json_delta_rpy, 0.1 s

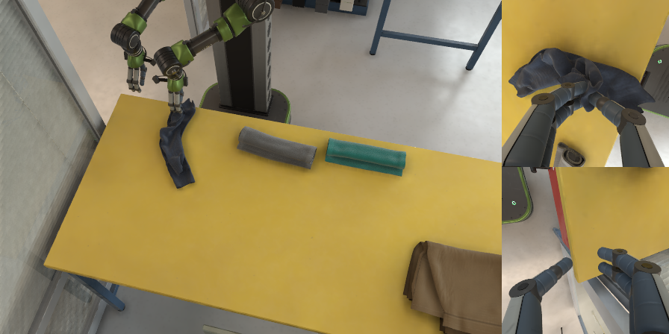R 321 -289 871, 41 0 -91, 91 0 41, 34, tips 0 -26 145, 12 25 146, -12 25 147. L 392 -110 871, 40 2 -92, -92 -4 -40, 0, tips 0 10 145, 12 -5 147, -12 -5 147. Base. Camera 1323 444 2328, -45 -14 -88, -24 97 -3

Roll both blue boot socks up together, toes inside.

{"left": {"position": {"x": -2.7, "y": 0.5, "z": -3.5}, "rotation": {"roll": 0.0, "pitch": 0.7, "yaw": 0.1}}}
